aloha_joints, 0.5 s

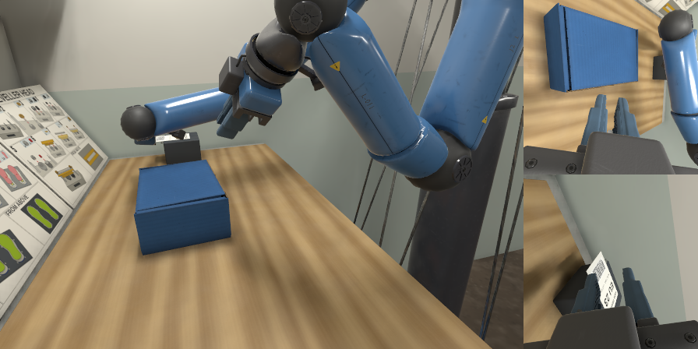R joints -10 45 37 -74 -97 18, 665 -333 138, 0 -97 -25, -14 -25 96, 30. L joints 10 13 126 49 -111 19, 504 130 223, 33 -66 -67, -16 -74 65, 13. Torso joints 701. Base. Camera 576 614 322, -23 -91 -35, -96 26 -3
[0.173, 0.226, 2.195, 0.862, -1.945, 0.324, 0.14, -0.168, 0.790, 0.641, -1.295, -1.696, 0.322, 0.32, 0.701, 0.000, 0.000, 0.000]

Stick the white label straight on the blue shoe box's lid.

[0.174, 0.242, 2.203, 0.870, -1.960, 0.343, 0.14, -0.168, 0.780, 0.686, -1.299, -1.704, 0.286, 0.32, 0.651, 0.000, 0.000, 0.000]
